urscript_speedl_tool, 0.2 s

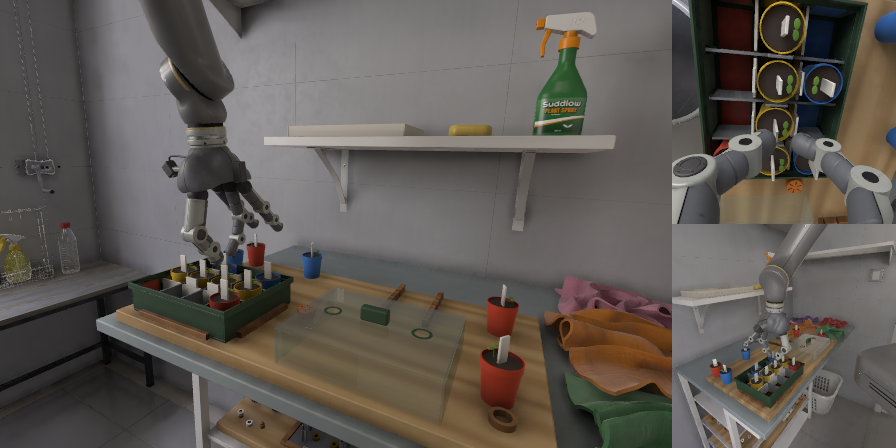R -191 161 568, 6 99 11, 42 -12 90, 13, tips 0 -20 176, 30 121 160, 0 17 178, -30 121 161. Base. Camera 294, 1 19 98, 100 -3 0

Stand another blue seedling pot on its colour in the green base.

speedl(in_tool([0.092, 0.136, -0.057, -0.02, 0.17, -1.30]), a=5)
rq_move(233)
set_thumb([0.000, 0.000, 0.000])
set_index([0.000, 0.011, -0.006])
set_middle([0.000, 0.000, 0.000])
set_ring([0.000, 0.012, -0.014])
set_base([0.000, 0.000, 0.00])
